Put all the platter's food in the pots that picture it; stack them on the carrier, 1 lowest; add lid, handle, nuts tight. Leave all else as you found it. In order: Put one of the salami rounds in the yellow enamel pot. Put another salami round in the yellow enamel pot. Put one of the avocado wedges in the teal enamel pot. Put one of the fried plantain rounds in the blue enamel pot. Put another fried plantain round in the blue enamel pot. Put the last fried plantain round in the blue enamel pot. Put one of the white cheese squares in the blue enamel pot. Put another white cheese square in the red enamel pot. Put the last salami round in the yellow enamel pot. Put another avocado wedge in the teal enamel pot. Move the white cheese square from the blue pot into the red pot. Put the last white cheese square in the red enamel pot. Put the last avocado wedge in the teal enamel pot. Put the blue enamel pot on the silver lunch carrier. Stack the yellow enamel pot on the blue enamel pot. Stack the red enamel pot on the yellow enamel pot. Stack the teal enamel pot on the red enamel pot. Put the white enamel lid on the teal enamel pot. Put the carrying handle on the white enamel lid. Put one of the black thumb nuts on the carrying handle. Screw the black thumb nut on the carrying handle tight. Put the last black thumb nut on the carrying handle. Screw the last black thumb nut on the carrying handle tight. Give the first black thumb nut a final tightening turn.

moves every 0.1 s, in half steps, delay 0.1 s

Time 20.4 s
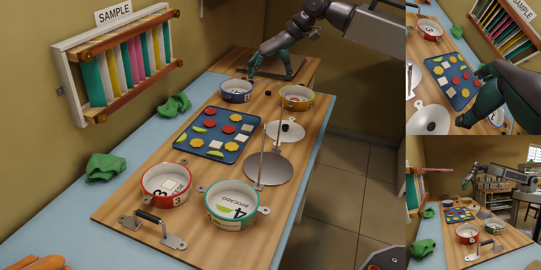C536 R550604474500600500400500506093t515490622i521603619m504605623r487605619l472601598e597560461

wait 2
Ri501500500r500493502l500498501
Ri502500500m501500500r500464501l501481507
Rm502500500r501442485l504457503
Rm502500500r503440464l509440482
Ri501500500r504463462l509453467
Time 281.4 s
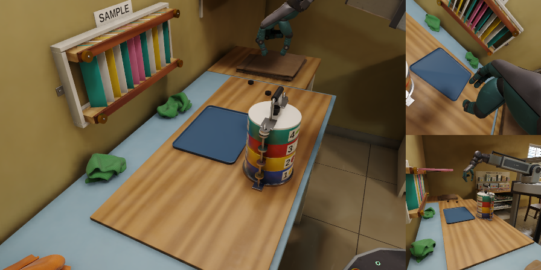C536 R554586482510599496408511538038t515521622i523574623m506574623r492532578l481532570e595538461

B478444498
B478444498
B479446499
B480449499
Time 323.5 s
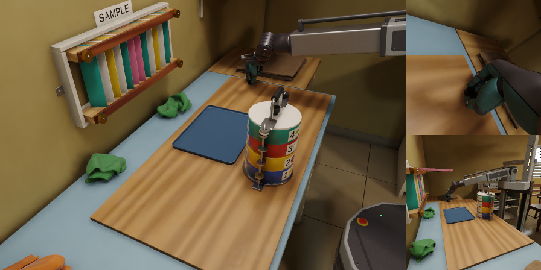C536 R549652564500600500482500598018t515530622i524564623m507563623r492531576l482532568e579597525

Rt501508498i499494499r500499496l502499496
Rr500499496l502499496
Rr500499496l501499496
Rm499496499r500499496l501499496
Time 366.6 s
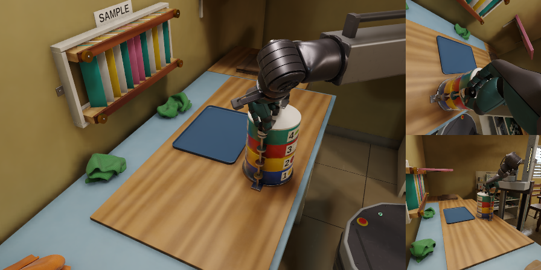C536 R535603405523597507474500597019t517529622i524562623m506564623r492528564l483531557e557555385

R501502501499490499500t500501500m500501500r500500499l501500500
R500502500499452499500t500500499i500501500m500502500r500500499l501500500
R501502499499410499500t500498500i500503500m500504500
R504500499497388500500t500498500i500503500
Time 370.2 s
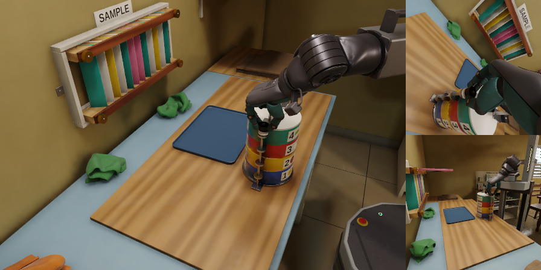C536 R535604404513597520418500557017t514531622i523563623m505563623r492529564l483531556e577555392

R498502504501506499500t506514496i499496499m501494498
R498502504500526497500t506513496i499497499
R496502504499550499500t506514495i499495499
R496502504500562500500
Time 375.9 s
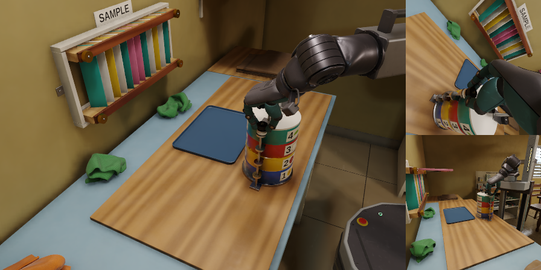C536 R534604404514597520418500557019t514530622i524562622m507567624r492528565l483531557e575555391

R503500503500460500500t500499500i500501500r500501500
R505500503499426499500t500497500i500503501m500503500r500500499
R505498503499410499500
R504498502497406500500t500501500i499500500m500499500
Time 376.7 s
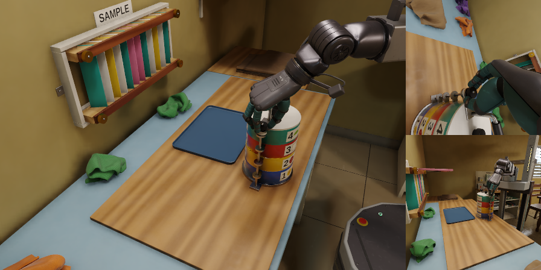C536 R535604404492597523407501462023t516529622i523566623m507567623r492530572l482531564e588555414

R497502503499494501500t501521492i499489498m499489496r500500498l501501500
R496502501499502501500t503532484i498483495m499482492r500499496l502499496
R494502503499526501500t503525489i499489497m499485494r500499496l502499496
R494502503499552501500t503524489i499491497r500499496l502500496
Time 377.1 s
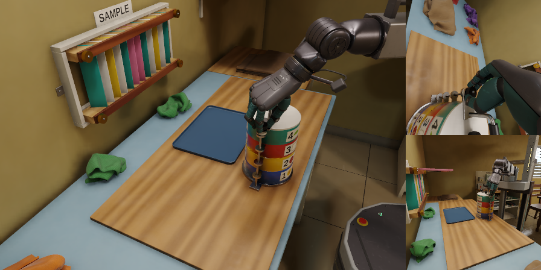C536 R535604404492597522408501461015t516533621i523562622m506565623r492530574l483531566e588555413

R494500503501566501500r500499496l501500496
R493500504501564501500t505522490i498493498m500486494r500499496l501499496
R494500505501540501500t507520491i499496499m500486494r500499496l500499496
Rt509518492i498497499m500488495r500499496
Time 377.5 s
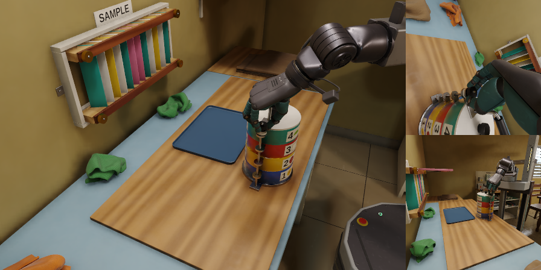C536 R535604404502597524400501504016t510532621i524560621m506566623r492529570l484530561e585556403

Rt511517494i499499500m499489496r500499496l500500498
R498500507500502500500r500500496l500501498
Rt511516494m499490496
Rt511516494r500500497
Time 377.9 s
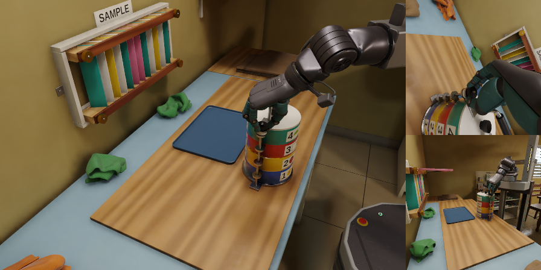C536 R535604404502597524400500507016t511532621i524561622m506566623r492528566l483531557e585556403

R497500505500504500500t512515494r500500497
R497500505500520500500t512517494i498498499
R497500505500538500500t512519493i498497499m499489496r500501498
R497500508500546500500t507518493i498495499m499486495
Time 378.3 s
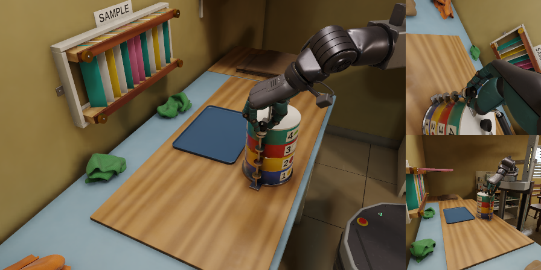C536 R535604404504597523401500516014t519535620i524561622m506567623r492528564l483531556e583555399

R500500508500544500500t501516493i498493498m499483493
R501500510501528499500t499514494m500482492
R502502509501512499500t495511495i499495499m500485495
Ri499497500
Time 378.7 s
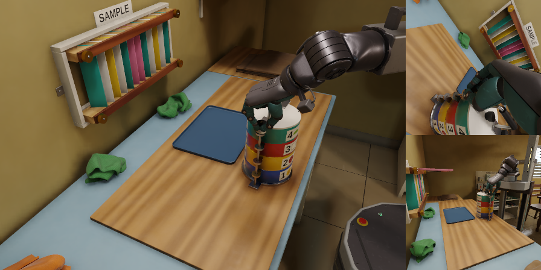C536 R534604404509597522408500540005t523541618i523556621m506566623r492529564l483531556e579555395

Rt495510496i499499500m499487496
Rt496507498m500490497
R505502509t499502499i500499500m500496499r500500499
Rt500500499i500500499m500500499r500500501
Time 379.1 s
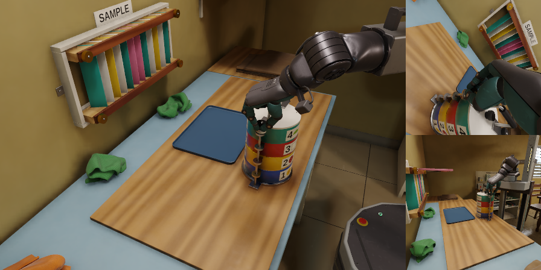C536 R534603404509597522409500541006t522541619i523557622m507567624r492529564l483531556e580555395

Rt500499500i500500499r499500500
Ri500501500m500500499r500500499
Rt499498500r500500499
Rt499496500i499503500m500502500
Rt496487502i500510501m500506500r500500503l500500504
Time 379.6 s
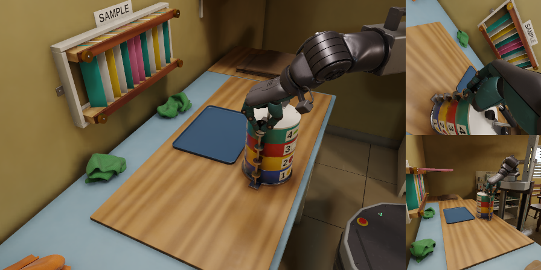C536 R534603404510597522409500541008t523540618i524558622m507569623r492529565l483531557e580555395

Rt494485503i500514501r499501507l500500505
Rt494489502i500515501r499501505l500501509
R501496507t496495501i498512500m499499499r500500503l500500505
R500474508t498498501i497509500m499496499r500501503l500500506
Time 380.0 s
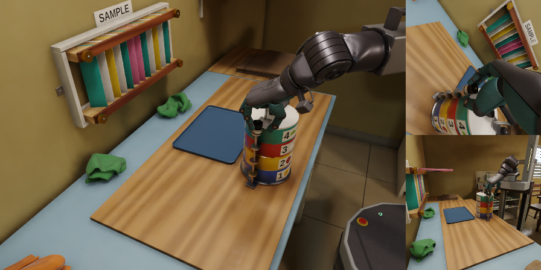C536 R535604405510597522409500541035t517525621i525574622m507578624r492530571l482531563e580555395

R494456511t499499501i498501500r500501503l500500505
R473464535i500495501m500497500r500501503
R453484564i501493501m500498500r500501503
R445496582t499500500m500498500r500501503l500501502
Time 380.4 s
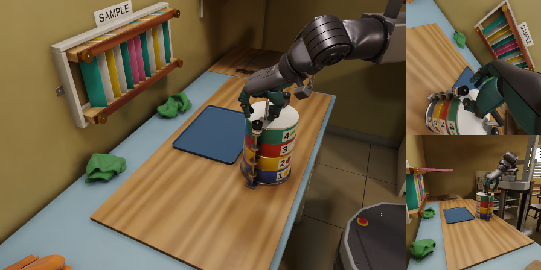C536 R531597410510597522409500541035t516524622i523575623m506574623r492531576l482531568e575549401

R449500586500498500500l500501502
R468500585496490501500l500501502
R490500579492482500500
R510500571489474499500
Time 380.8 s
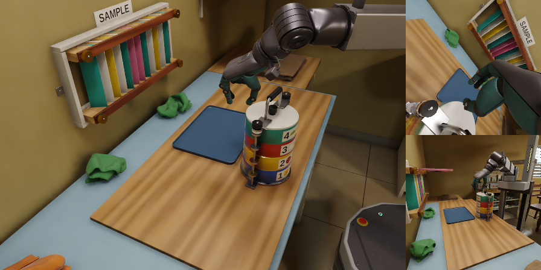C536 R522597426510597521407501538033t515524622i524572623m506572623r492532578l482532570e569549414

R523500565487470501500
R534500558484468501500
R540502550484468501500
R545502538486468499500
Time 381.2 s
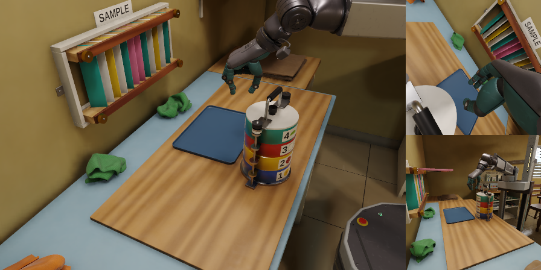C536 R528597440506599512401504514033t515524622i524572623m506572623r492532578l482532570e579548438

R548500527486468499500
R550500517483468499500
R552500510483468499500
R554500503486468499500
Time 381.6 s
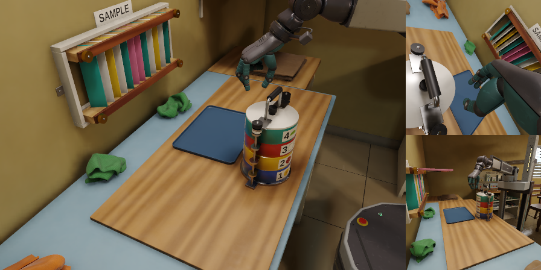C536 R537597445504600503400504492033t515524622i524572623m506572623r492532578l482532570e587548448

R557500497486468499500
R555500496485468498500
R554502497485468498500
R547502498487474498500
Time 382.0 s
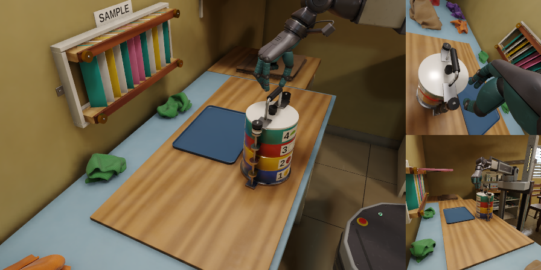C536 R550597444505600493406502465033t515524622i524572623m506572623r492532578l482532570e598550459

R535500501490480498500
R518500500
hold
hold
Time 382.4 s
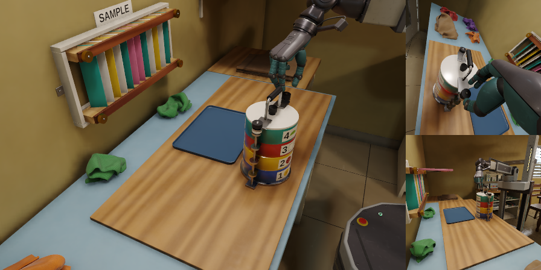C536 R557597443506599488411500454033t515524622i524572623m506572623r492532578l482532570e601550462

hold
hold
R497516500t500502500i500498500m500499500
R495530497i499496500
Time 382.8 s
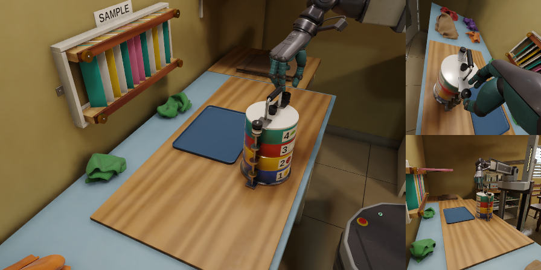C536 R557598443507599488411500454032t515524622i524571623m506572623r492532578l482532570e601551462

R496532498t501509498i499493499m500496499r500499497l501500499
R497524500t500502500i500497499m500498500r499500500l500500501
R500514500t500503500i500496499m500496500
R500506500t499497501i500497500
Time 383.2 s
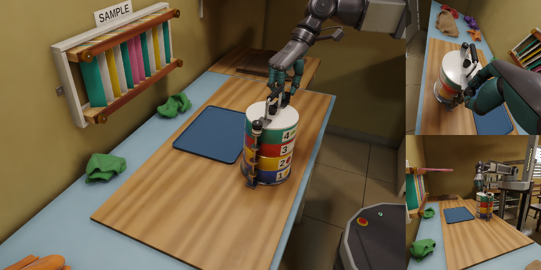C536 R557603443507599488411500454024t515528622i524566622m506569622r491532578l481532570e601556461

Ri500498500m500496500
R499502501500504500500i500503500m500496500
R500502503500526500500t500501500i500501500m500498500
R501502504500550500500t502516495i499493499m500495498r500499497l501500498
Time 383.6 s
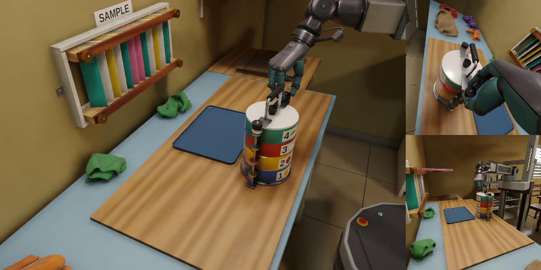C536 R556603443505599487408500462024t515527622i524566623m506565622r491532579l481532571e602556460

R501502501500562500500t503529488i498484496m500489495r501499496l502499496
R501500501500566500500t505534483i497480494m499484493r501499496
R501500501500566500500t505528487i498483495m499487494r500499496l502500496
R500500503501560499500t505520492i498487496m500490496r500499496l502500496
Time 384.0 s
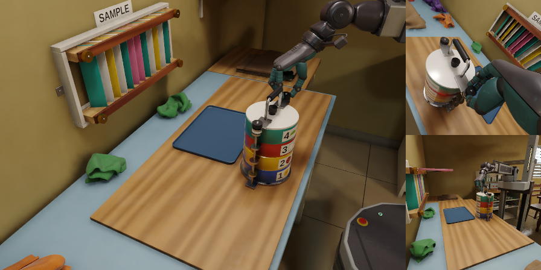C536 R557604443499599485400500508015t513533620i524564623m505563621r492530575l483531566e610556450

R498498504501538499500t506517494i498489497m500492497r500499496l502500496
R497498503500514500500t506515495i497491498m500494498r500499496l501499496
Rt507514495r500499496l500499496
Rm500495498r500499496
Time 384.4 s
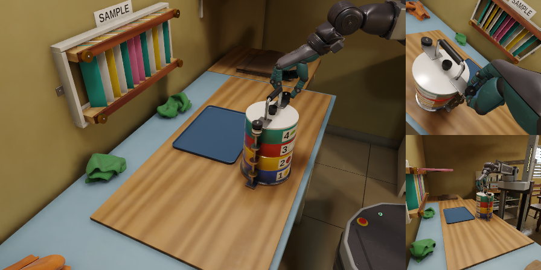C536 R557603443497599486403500525016t513532621i524564623m506563622r492529570l484530561e611556446

R500500503500504500500r500499496l500500498
R500500503500528500500r500499496l501501498
R500500503500552500500r500500496
R500500503500564500500
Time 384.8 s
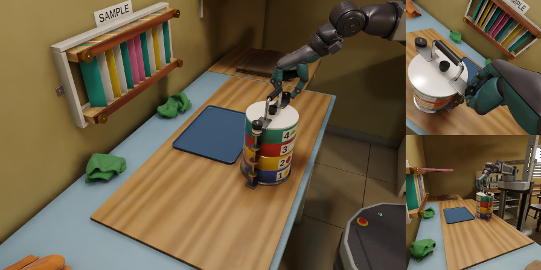C536 R557604443494599487410500543017t513532621i524564623m506563621r492528566l484531558e611556442

R499500501501566499500
R500500500501566499500t508515495i498489497r500500497
R499500499500562500500
R497500500500540500500
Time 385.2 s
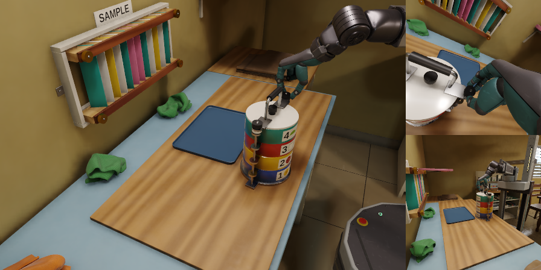C536 R557604443489599491440500580015t511532621i524563623m506562621r492528565l484531557e607556431

Rt511515495
hold
hold
Rt506508498i499494499m500498500r500500499l500500501
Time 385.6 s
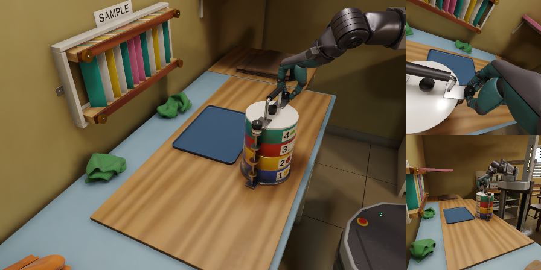C536 R557604443488599492445500583015t512532621i524564623m506562621r492528565l484531557e606556429

Rt499500500i500499500m500501500r500500501l500500501
Rt499499500i500500499r499500500l501500500
R497500500499492499500i500501500r500500499l501500500
R496500501499460499500t501499500m500501500r500500499
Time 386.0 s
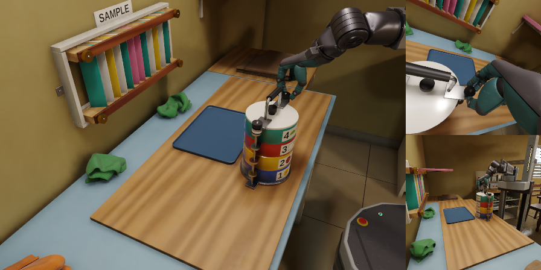C536 R557603443489599492443500582018t510531621i525565623m506563621r492528565l484531557e606556430

R494500503499428499500t501499500i500501500m500501500
R496500504499412501500t501497500i500502500m500503500
R496500504499408501500t501500500i499500500m500501500
R497500503499408501500
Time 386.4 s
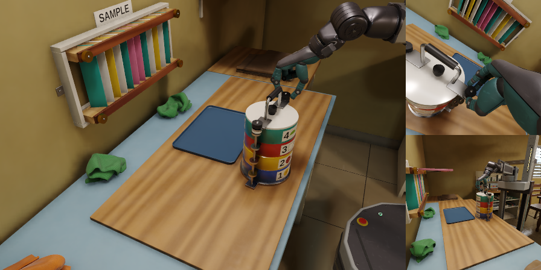C536 R556604443496599487407501536023t511528621i525567623m506566621r493528565l484531557e610556443

R497500503499414501500t504501501i499498500m501502502r499503513l498502514
R497500503499444501500t503504501i500496500m501499502
R497500503497478500500m501498501l499502511
Rt501506498i499496499m500498499r499501502
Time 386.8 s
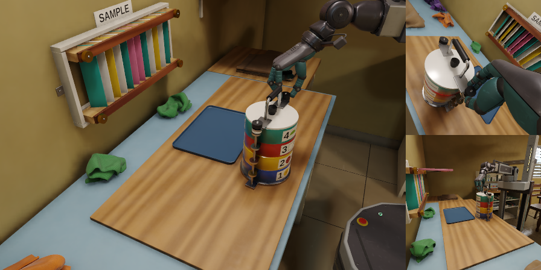C536 R556603443501599486400500495020t514530622i524565623m507565623r492531578l482532570e608556453

R499502501499504501500t502518493i498490498m499493497r500499497l501499498
R499502501500528500500t503526489i498486496m499489495r500499496l501499496
R501500501500552500500t503522490m500491496r500499496l502499496
R500500500500564500500t504521492m500492497r500499496l502500496
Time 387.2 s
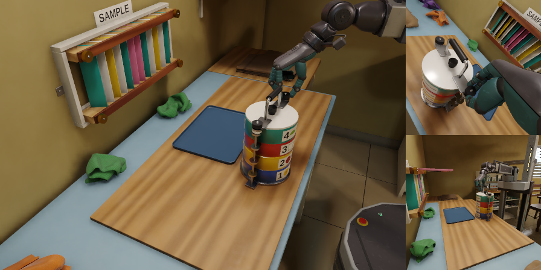C536 R556604443498599486401500514016t512533621i525564623m506563622r492530575l483531566e610556449

R500500500500564500500t506517494i498489497m500493497r500499496l502500496
R500498503500542500500t508513496i498492498m499494498r500499496l501499496
Rm499493498r500499496l500499496
Rt510515495i497492498m499492497r500499496l500499496
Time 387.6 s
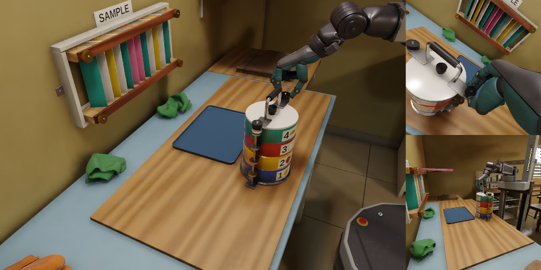C536 R556603443494599487410500543016t510532621i525563623m506564622r492529571l484530561e611556442

Ri497491498r500499496
R499500501500504500500t509514495m500494497r500499496l500501498
R499500501500520500500
R500500500501538499500t510513496i498492498m500495498r500500497l500501499
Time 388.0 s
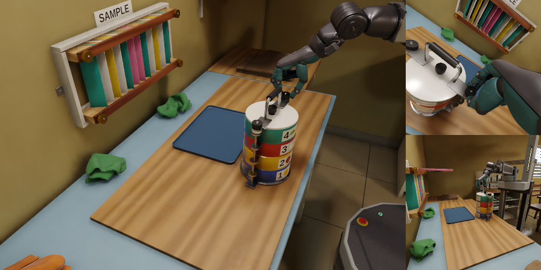C536 R556604443493599487413500548016t511532621i524563623m506564622r492528567l483531558e611556440

R500500500501546499500i498491498m499494498
R499500501500544500500t510514495r500501498
R500500503500528500500t511515495r500501498
hold
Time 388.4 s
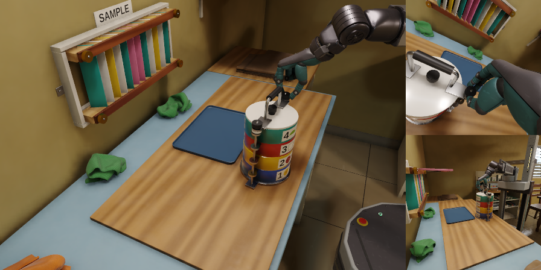C536 R557603443490599490430500571016t511532621i524563623m506564622r492528565l483531557e608556434

hold
R499500501500520500500t511513496i498491498m500495499r500500498
R497500503500540500500t510512496m500496499
R497500500500546500500i498492498
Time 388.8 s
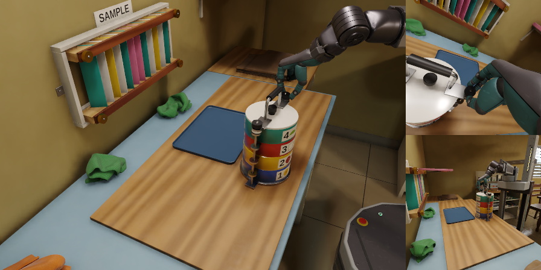C536 R557603443489599492441500580016t511532621i524563623m506563622r492529564l483531557e606556431

R497500500500544500500t509511497m500497499
R497500500500530500500m500498499
R497500503t510512497m500497499
Rt511513496i498492498
